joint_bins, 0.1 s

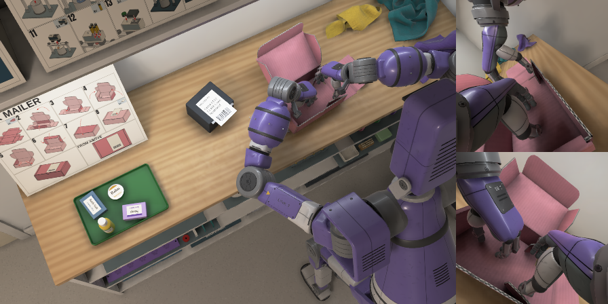R joints 123 40 -88 111 63 -79 66, 539 -84 50, -11 -1 -99, 99 12 -11, 64, tips 16 8 125, 21 86 125, 4 86 125, -12 87 121. L joints 92 26 -50 92 80 -82 -31, 533 16 18, 0 1 -100, -12 99 1, 39, tips 15 -19 124, 24 -73 126, 6 -73 125, -10 -40 66. Torso joints 329. Base. Camera 42 575 1367, 32 -18 -93, -47 -89 1

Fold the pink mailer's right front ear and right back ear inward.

131 134 125 130 126 134 127 174 128 128 128 128 128 128 128 128 128 128 128 128 128 128 128 128 128 128 128 104 128 128 128 128 128 128 128 128 128 128 128 128 128 128 128 128
